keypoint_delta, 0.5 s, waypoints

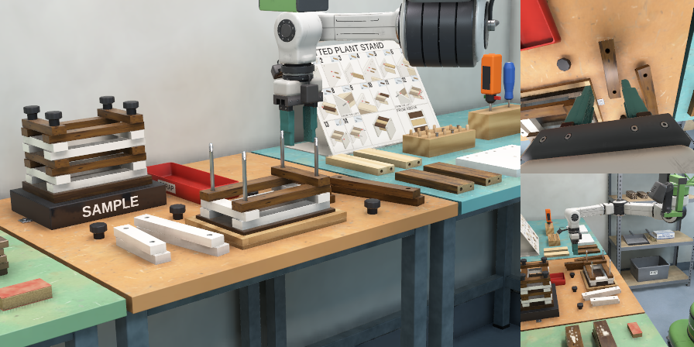R 71 352 1776, 0 100 -1, 79 1 61, 48. Base. Camera 1280, -1 23 97, 100 3 0

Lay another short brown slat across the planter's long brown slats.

R501566513499501503499500502 B500500500
